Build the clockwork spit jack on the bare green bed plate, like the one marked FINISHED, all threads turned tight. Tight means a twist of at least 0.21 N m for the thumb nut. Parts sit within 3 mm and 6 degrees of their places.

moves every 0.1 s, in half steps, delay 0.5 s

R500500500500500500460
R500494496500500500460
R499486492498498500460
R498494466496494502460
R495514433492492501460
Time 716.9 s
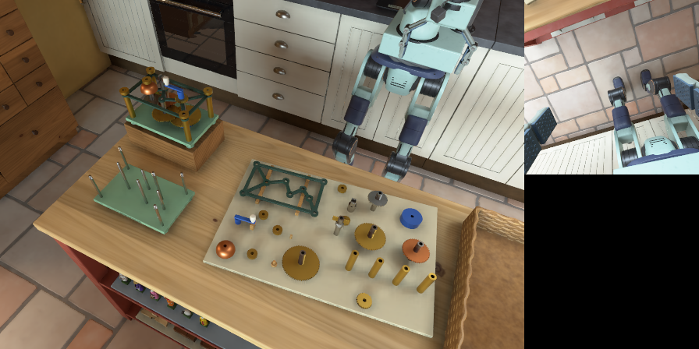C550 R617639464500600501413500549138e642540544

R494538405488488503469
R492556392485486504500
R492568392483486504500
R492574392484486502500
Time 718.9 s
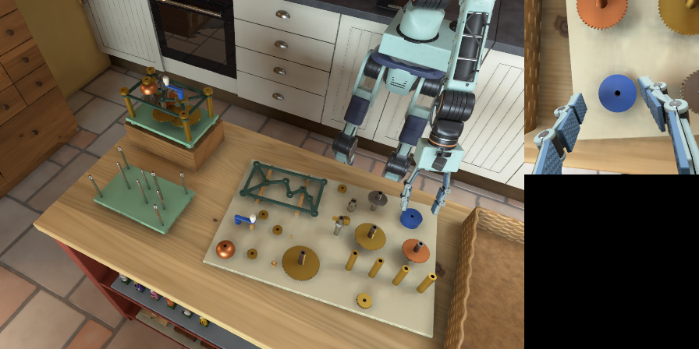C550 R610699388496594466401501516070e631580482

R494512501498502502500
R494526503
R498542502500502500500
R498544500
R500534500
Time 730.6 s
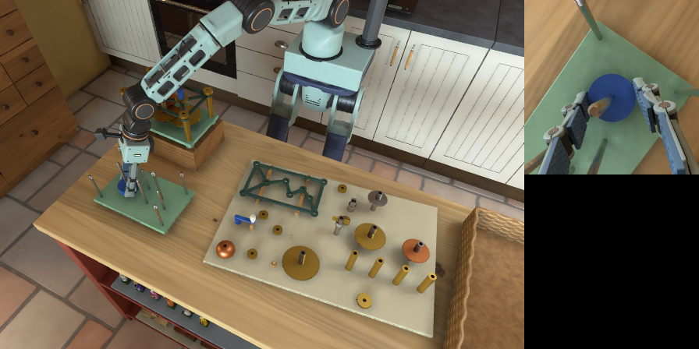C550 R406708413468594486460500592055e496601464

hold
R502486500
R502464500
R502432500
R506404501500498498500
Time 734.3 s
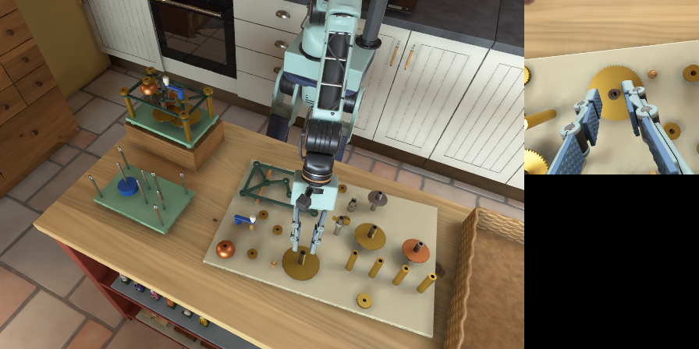C550 R530694356494593465401500517029e547579453

R496516500502498500500
R496532500
R498542500
R500538500
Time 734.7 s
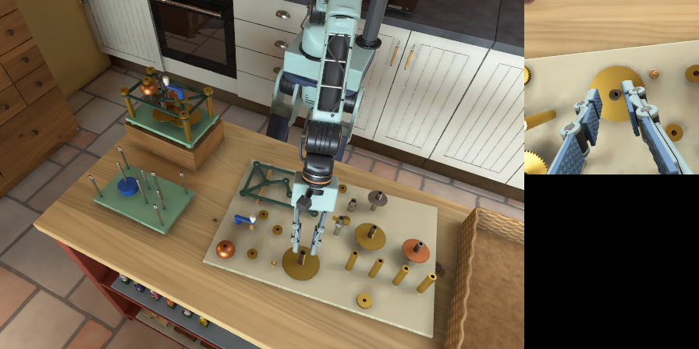C550 R530694356494593464401500517029e547579453

R500524500
R500514500
hold
hold
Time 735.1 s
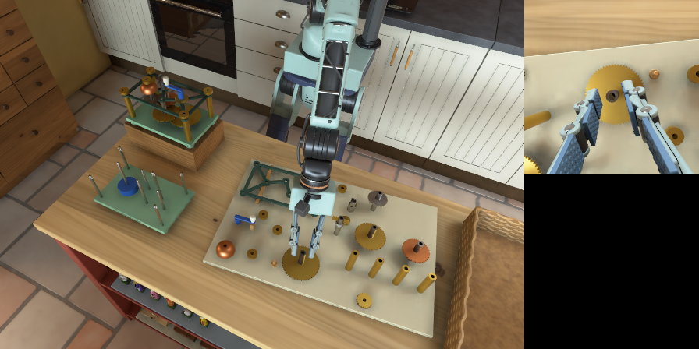C550 R529700356494594465401500516029e546582451

R500498502500500500471
hold
hold
hold
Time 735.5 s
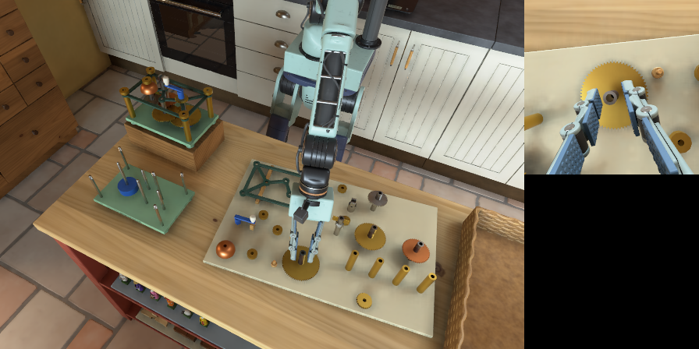C550 R529704356494594465401500516029e546584449

hold
hold
hold
hold
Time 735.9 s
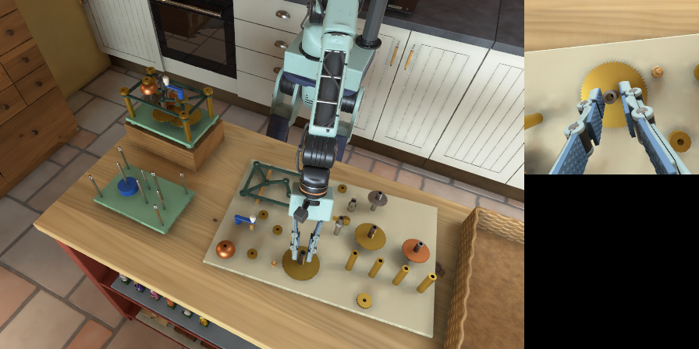C550 R529704356494594465401500516017e546584450

R498476500
R496450502
R483426506498504500500
R462418518500508500500
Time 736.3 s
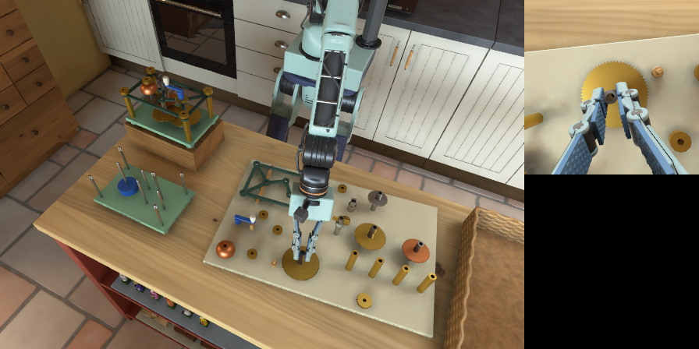C550 R529704356494594465401500516015e546584450

R434420531500512500500
R411432541500516500500
R400446545500518500500
R398454547500520500500
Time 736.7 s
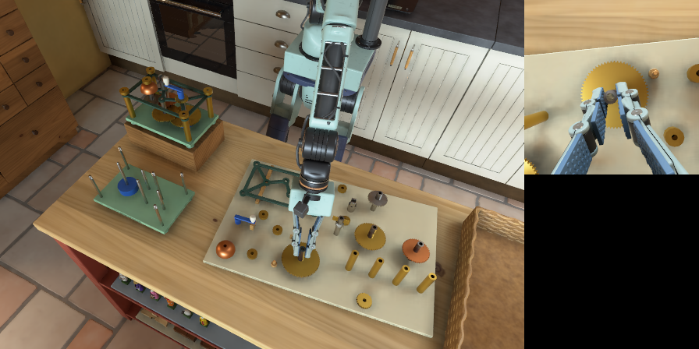C550 R527695357494594465401500517015e546579453

R394458549500522500500
R394464547500520500500
R392468549500520500500
R392468551500520500500
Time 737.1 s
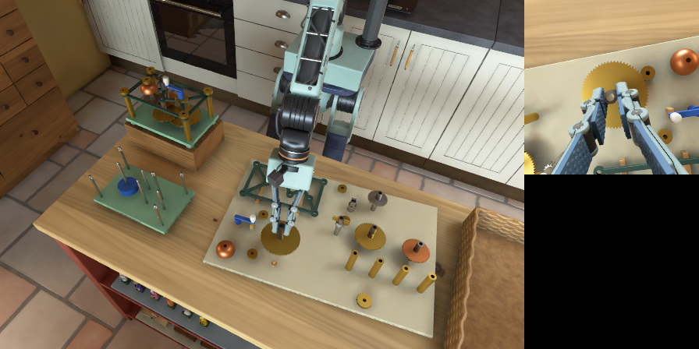C550 R510680365490594466404500528015e540569461

R394470549500520500500
R390474548500522502500
R388478550500522502500
R390480552500522500500
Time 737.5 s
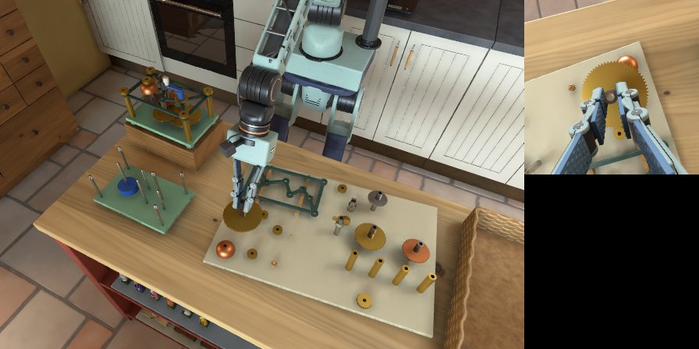C550 R486672376485594468410501543015e533565468

R390482550500522500500e466514502
R388484550500520502500
R390486550500520502500
R390490552500522502500
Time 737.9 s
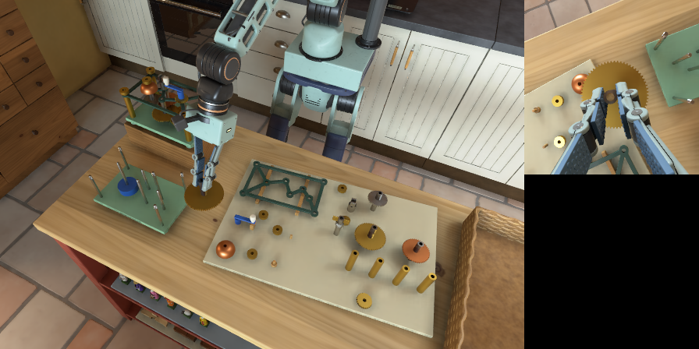C550 R462666387480594471418501557015e525564472

R390494550500522502500
R390500550500522502500
R398510545500518502500
R411520541500516502500
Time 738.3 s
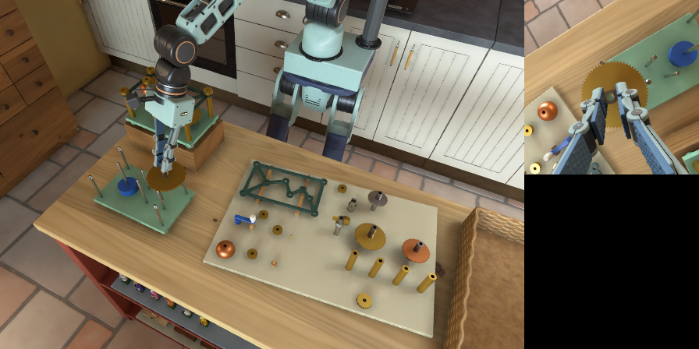C550 R440664397477594474427501568015e518567472

R447520524500510502500
R479516510500506502500
R498504500
hold
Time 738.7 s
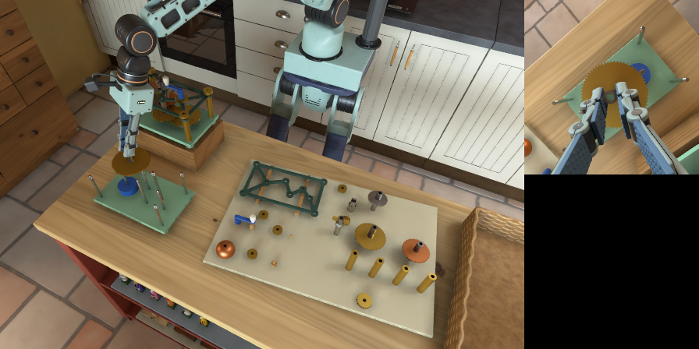C550 R416663408473594479439500579015e507575473

hold
hold
hold
hold
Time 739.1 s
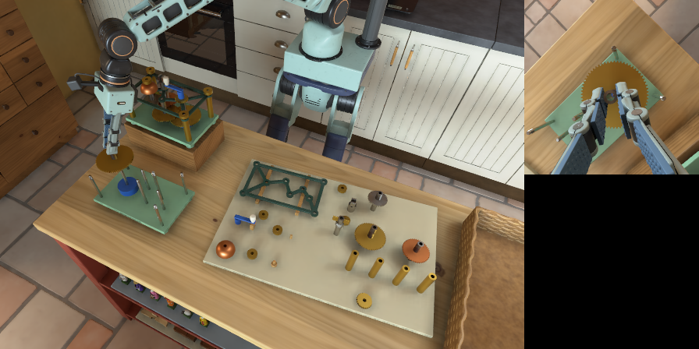C550 R406668413471594480444500583015e499582473

R502498500
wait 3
R500502502
R502510502
R502514502
R500514500
R500512500498500500500
R500510502
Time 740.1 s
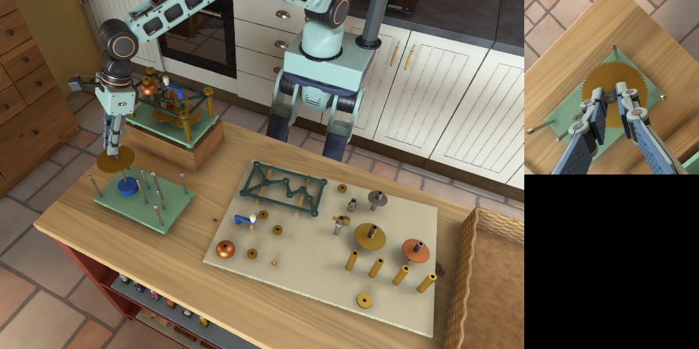C550 R406668413471594481444500583015e499582473

hold
hold
hold
R500518500
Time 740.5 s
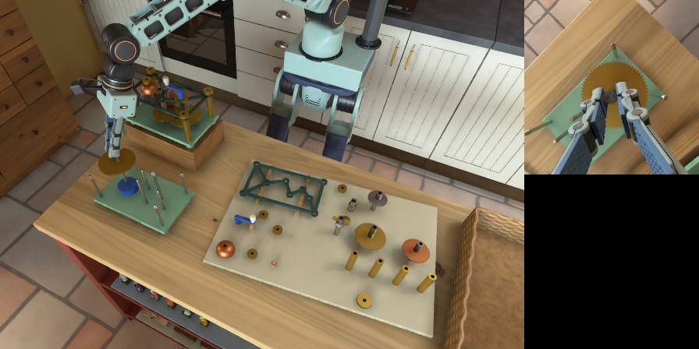C550 R406672413471594480444500583015e499583473

R500540500
R500560498
R500566498
R500570498
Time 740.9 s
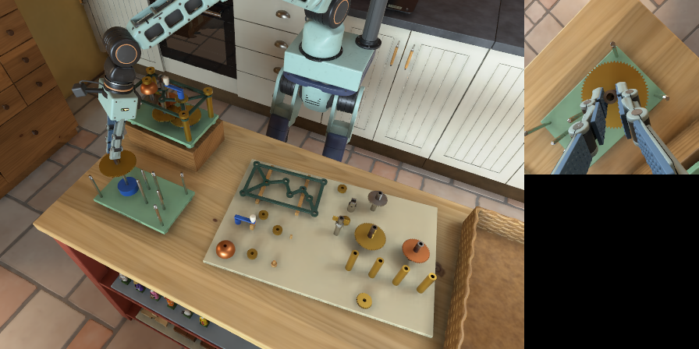C550 R406673413471594480444501583015e499583473

R500564498
R500544498
R500524498
hold
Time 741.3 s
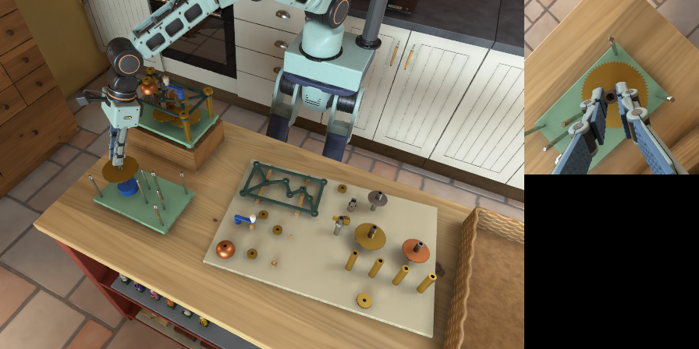C550 R406683413471594480444501583015e497587471

hold
R500502498500498500510
hold
hold
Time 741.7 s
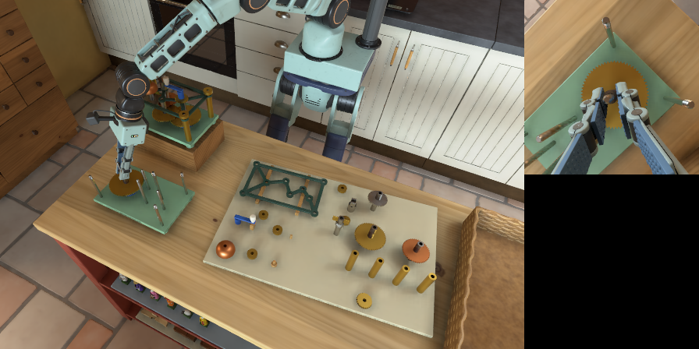C550 R406695413471594480444501583015e495592470

hold
R500496502
R500476502
R500450502
